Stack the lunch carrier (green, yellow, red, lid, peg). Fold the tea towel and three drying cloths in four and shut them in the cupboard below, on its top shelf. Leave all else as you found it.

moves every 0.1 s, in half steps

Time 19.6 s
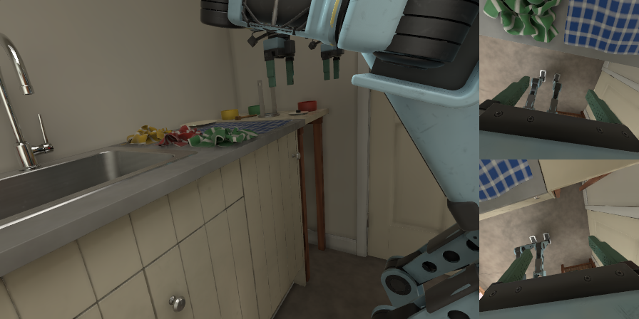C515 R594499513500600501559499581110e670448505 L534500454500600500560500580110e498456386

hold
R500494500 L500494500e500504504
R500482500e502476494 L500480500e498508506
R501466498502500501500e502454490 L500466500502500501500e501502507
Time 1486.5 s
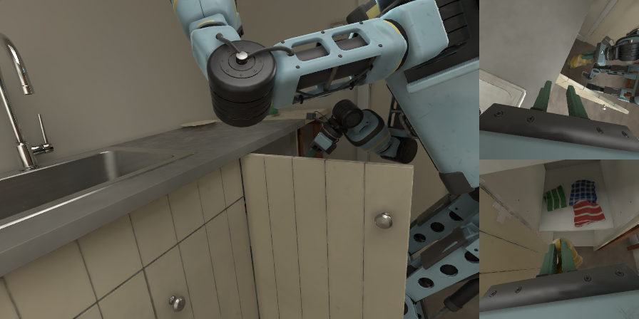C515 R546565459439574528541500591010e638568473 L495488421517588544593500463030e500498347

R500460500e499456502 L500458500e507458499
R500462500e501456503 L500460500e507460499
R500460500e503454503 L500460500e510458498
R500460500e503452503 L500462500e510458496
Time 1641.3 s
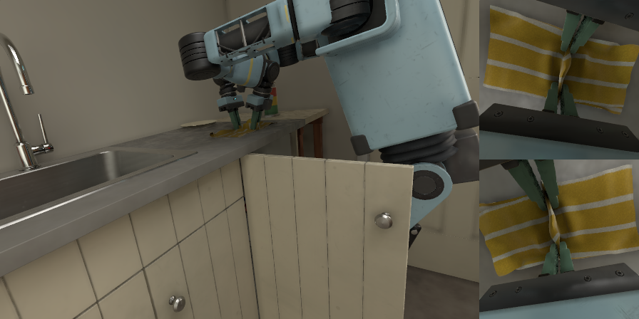C515 R494536503516598488440500420006e555467539 L510537491472594521560500580007e477476420

hold
R500510500 L498510499
hold
hold
L498508499
hold
R499508502
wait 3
L498510499
R500510500
hold
L498508499
hold
hold
R499508502
L498510499
hold
L500508500
R500510500
hold
L498510499
R499508502
L498508499
hold
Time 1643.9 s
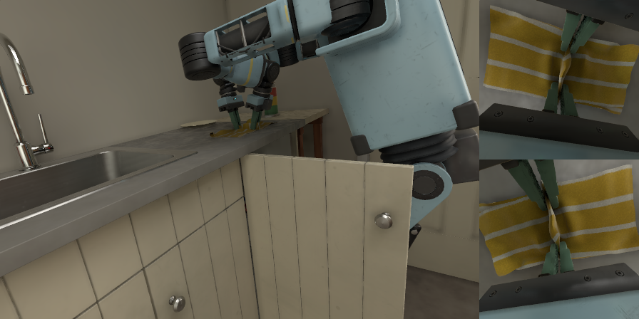C515 R494536503516598488440500420006e555467539 L510537491472594521560500580007e477476420

R500510500
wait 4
R499508502
L500506500
R500506500502500501500 L500504500498500499500
R500502500 L498500499
R499494502 L498492499
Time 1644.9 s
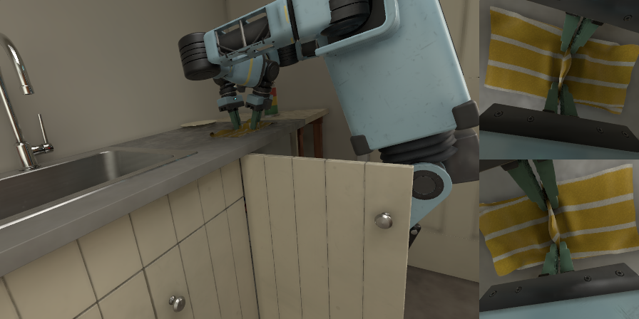C515 R494536503515598489440500420006e555467539 L510537491473594520560500580007e477476420

R499484502 L500484500
R500478500 L502478501
R501478498500500500495 L502476501498500499490
R500478500 L500478500
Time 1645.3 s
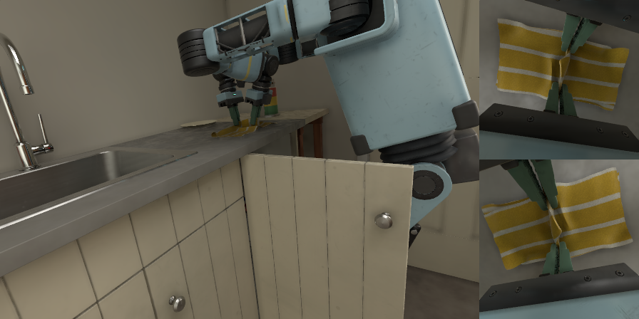C515 R494531503515598489441500420004e555465540 L510531491473594520560501580005e477474421

R500482500 L500482500
R500488500 L500488500
R500494500 L500492500
hold
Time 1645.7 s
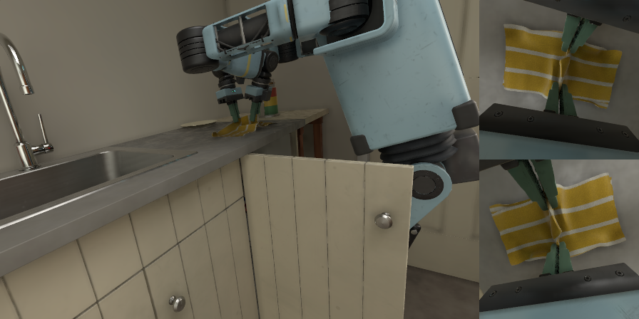C515 R494528503515598489440500420004e555463540 L510529491473594520560501580005e476472421

R500500500
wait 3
R500498500 L500498500
R500492500 L500492500
R500482500 L500482500
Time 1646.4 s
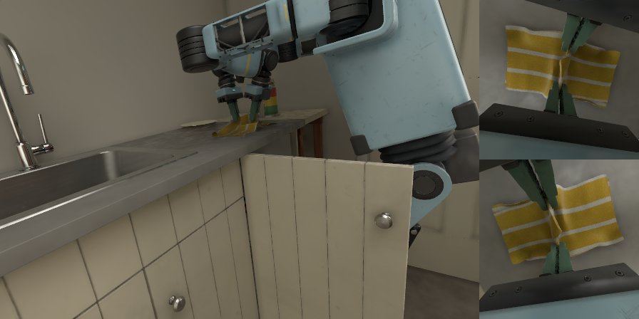C515 R494527503515598489440500420004e555463540 L510528491473594519560501580005e476472421

R500472500 L500472500
R500464500 L500464500
R500460500e502472501 L500460500
R500458500 L500460500e498472499
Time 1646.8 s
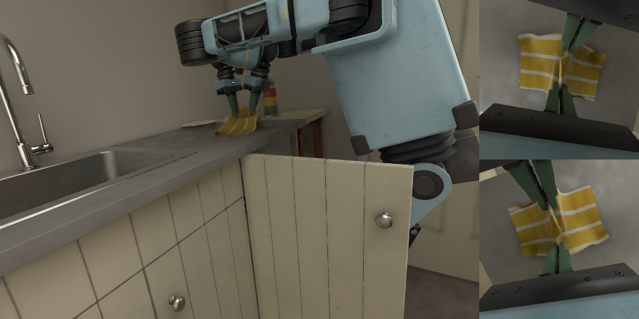C515 R494519503515598489441500420004e556459541 L510520491473594519560501580005e476468421

R500458500 L500460500e498470499
R500458500 L499458502
R502460501 L500460500
R500458500 L500458500
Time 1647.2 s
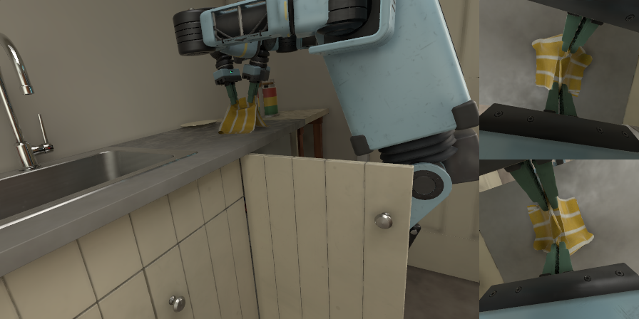C515 R494509503515598489441500420004e556454540 L510511491473594519560501580005e476462421

R500460500500502500500 L500460500500502500500
R503462499500504500500 L500462500501504498500
R505466498501506498500 L502466496501506498500
R512474497502514496500 L504474491501514498500
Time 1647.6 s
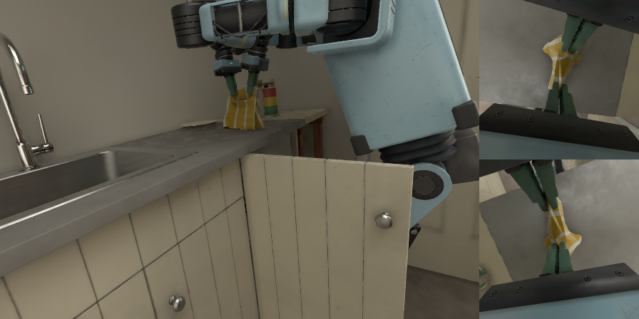C515 R495501503515598489437501422004e557450540 L510503491475594521563500578005e476458420

R520480493502522496500e512480512 L507482488503522499500
R525486491502528496500e520484519 L509488484502526496500
R528490490502530496500e518486519 L512490483502530496500
R528492490502530496500 L510490482502532496500
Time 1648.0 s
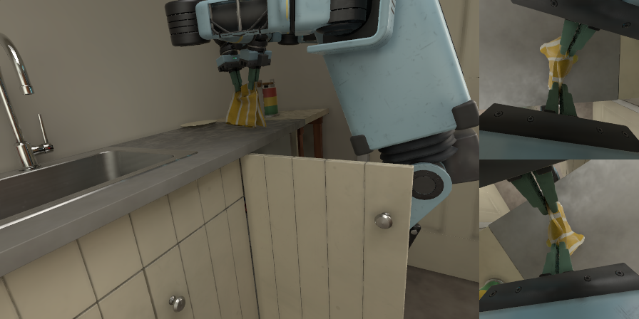C515 R501498501515598487423503437004e560446544 L512500488481594527577497563005e474458414

R528494490502530496500 L510494481502530496500
R527490492502532496500 L510492481502530496500
R529490493502532496500 L512490483502532496500
R530490491502530496500 L512490483502532496500e493500466
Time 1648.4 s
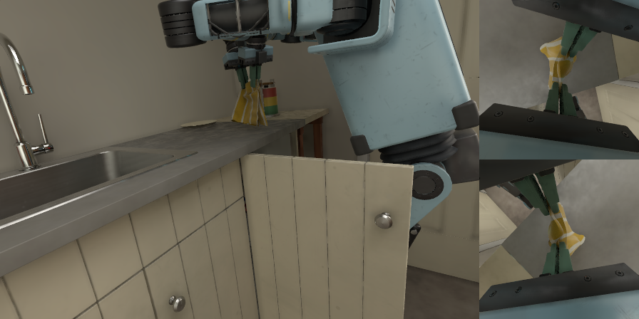C515 R506497500514598485411506454004e564444548 L514498484490594531589494546005e472459407

R528492490502530496500 L510492481502530496500e494500467
R528492490502530494500 L510492481502530496500e494504469
R528492490502530494500 L510494481502530494500
R528490490502530496500e521482513 L513492479502530494500
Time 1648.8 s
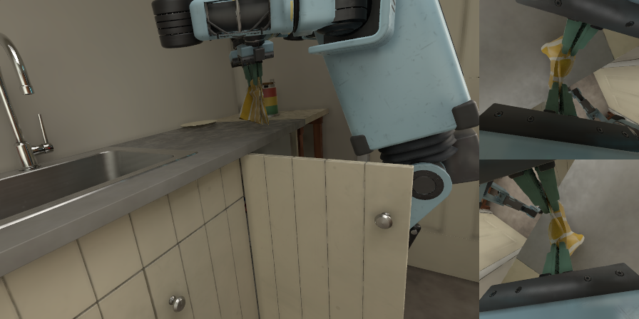C515 R513495497513598483403509479003e568441551 L517496479502594534597490522005e471460401

R531492489500532496500e521478511 L515492480500532496500
R536496483499532493500 L518496479500532496500
R540500478499532493500 L519500480499532493500
R543502475499532493500 L522504479498532490500
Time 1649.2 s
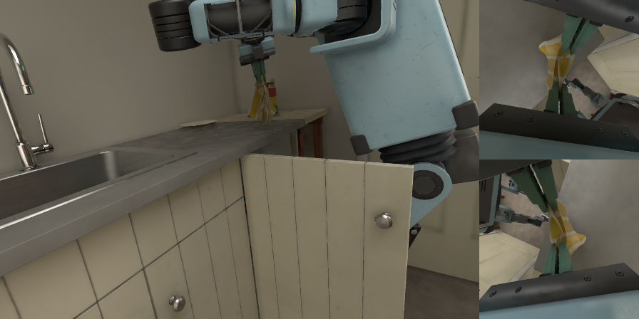C515 R521494493513597480401514503003e573438554 L521495475514594532599486498005e470462396

R544504473498532490500 L524504480498532490500
R544504473498532490500 L525504478497534492500
R545504471498534490500e518484508 L525504478497534492500
R545502471497534492500 L524504480498532490500
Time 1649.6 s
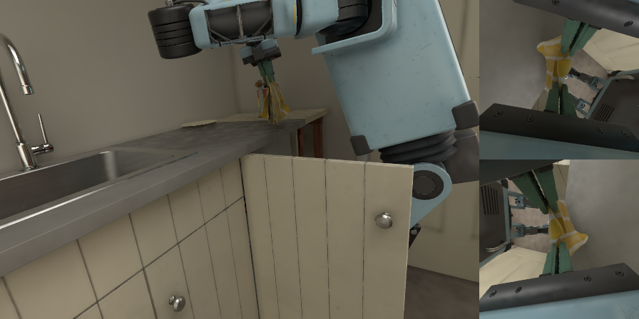C515 R531495487513596475406520527003e576435556 L526496470528593525594479473005e470466394

R545502471497532492500 L525504478498532490500
R544502473498532490500 L523502477497532492500
R541504474498532490500 L523504477497532492500
R539504475497530492500 L522504479499530493500e502508501
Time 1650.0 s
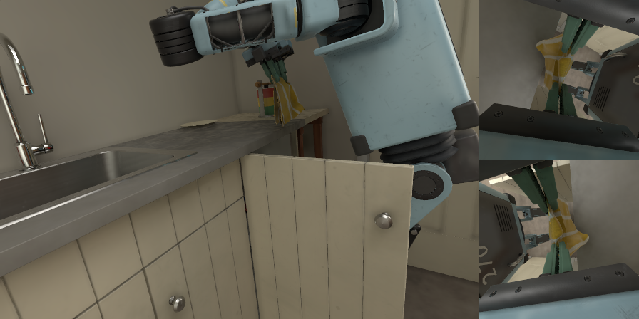C515 R541496481513595470416526548003e580433558 L532497465539591516584473452005e470469394

R535502478499526493500 L519504482499526493500
R524500484498518495500 L512502488498518495500
R512502492499510497500 L505502493499510497500
R503500497 L501500498500506500500
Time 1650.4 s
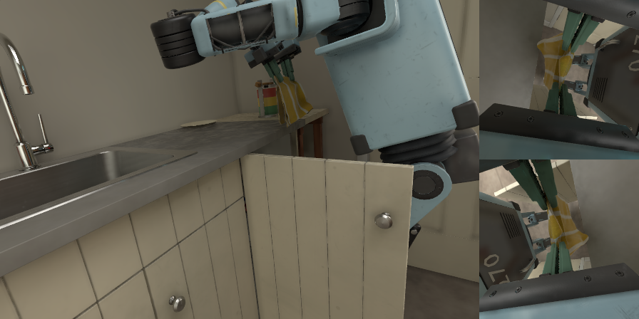C515 R545496479512594468423529557003e582431558 L534497463543590511577470443005e471470395

hold
hold
hold
hold
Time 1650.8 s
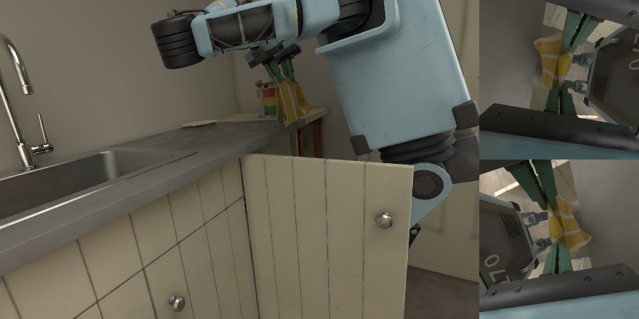C515 R545496478512594468423529557003e582431558 L534497463543590510576470443005e471470395

hold
hold
hold
hold
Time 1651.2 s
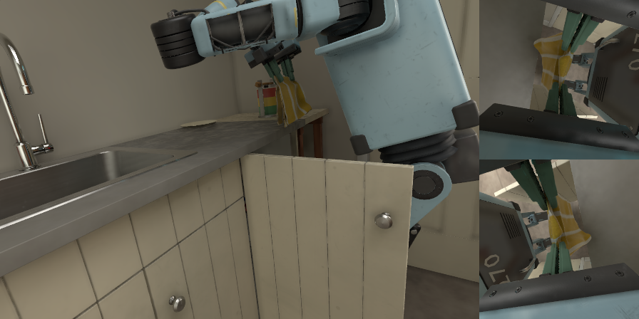C515 R545496478512594468423529557003e582431558 L534497463543590510576470443005e471470395

hold
R500500500500502500500
hold
hold
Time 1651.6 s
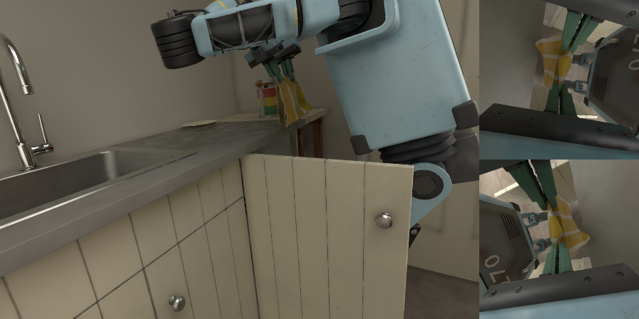C515 R545496478511594468424529558003e582431558 L534497463543590510576470443005e471470395

hold
hold
R503502499 L503502497
R506504496 L506504496
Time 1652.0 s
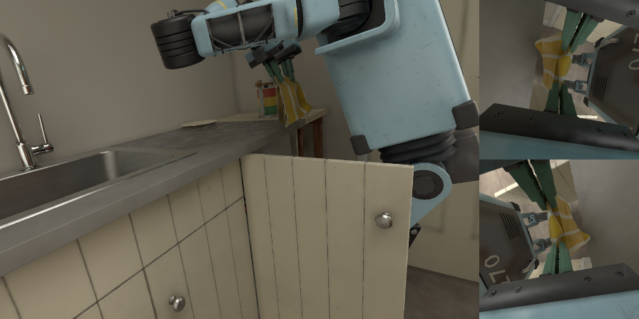C515 R546496478511594468424529558003e583431558 L534497462543590510576470443005e471470395

R510510491499500497500 L510508491499500497500
R516514487497500497500e495498496 L516512487497500497500
R517518486497500497500e494500498 L517518486497500497500
R517524486497500497500 L517524486497500497500
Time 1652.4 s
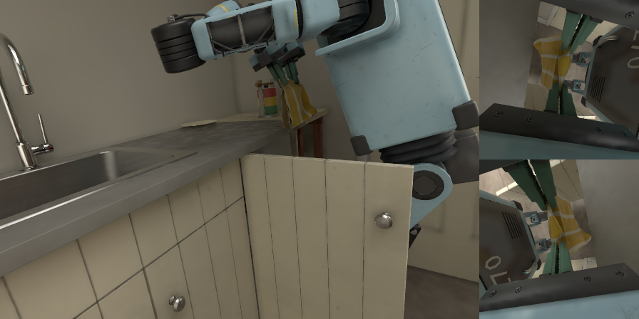C515 R548499476513593466424531557003e582431558 L537500460544589509576468443005e471473394

R512534492 L510534491
R503542499499500497500 L503542499499500497500
R497548503499500497500 L497548503e505524487
R493548506499500497500 L491550505499500497500
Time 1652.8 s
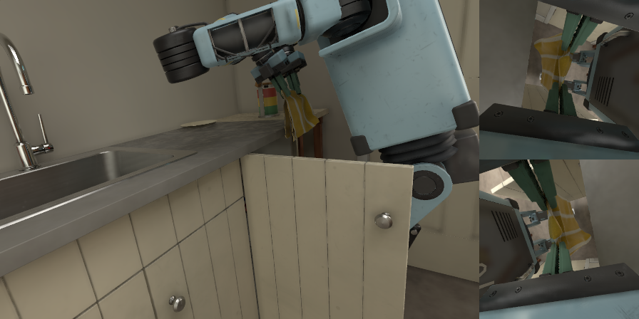C515 R549509475515592465425534557003e579436558 L538510460546588508575466444005e471478392

R490544509497500497500 L488544508497500497500
R486542512 L485540511497500497500
R482534516499500497500 L483534514497500497500
R480530517497500497500 L480532516497500497500
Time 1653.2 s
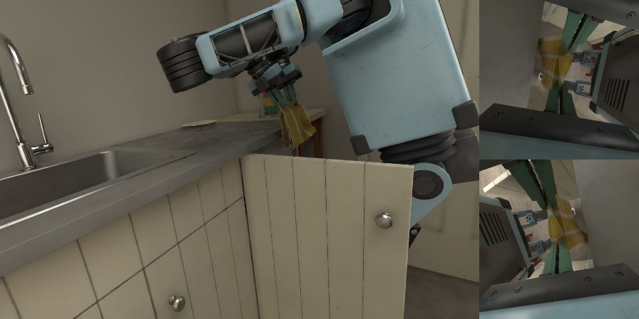C515 R546518478518591463426537556003e577443559 L535519462549587506574462445005e473483391

R480526517497500497500 L480526517497502497500
R479522519497502497500e498518504 L477522518497502497500
R476520520498502495500e496514500 L477518518497500497500
R476518520498500495500 L477516518498500495500
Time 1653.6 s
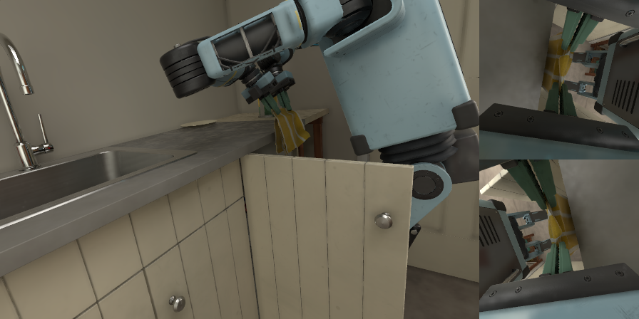C515 R541522482521590461427541555003e576448560 L530523466551586504573459445005e473486392

R474518519497500497500 L476516520498500495500
R476518520495500496500 L476518520495500496500
R476516520497500497500 L476516520495500496500
R477516518497500497500 L477516518497500497500
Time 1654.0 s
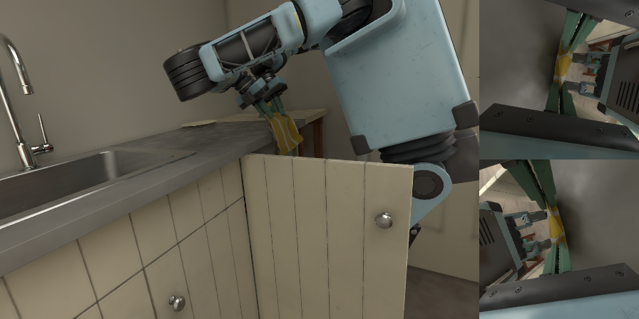C515 R536526487523588459428544554003e575453560 L524527471555584501571455446005e474488395

R478514517497500497500 L478514517497500497500
R480512517497500497500 L478512517
R480510517499500497500 L478510517499500497500
R480512516499500497500e492508494 L480510516499500497500
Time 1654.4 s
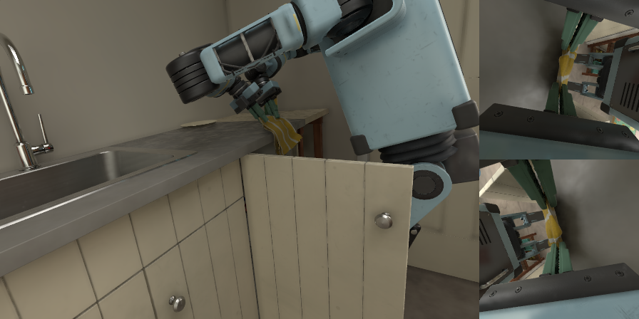C515 R531529490526587457429547553003e574457560 L520530474556583500570452447005e475489398

R480510516499500497500e492506494 L480510516497500497500
R481510518499500497500e493510495 L480510516
R481510518499500497500e493512495 L480510516499500497500
R480510516499500497500e492512494 L480510516
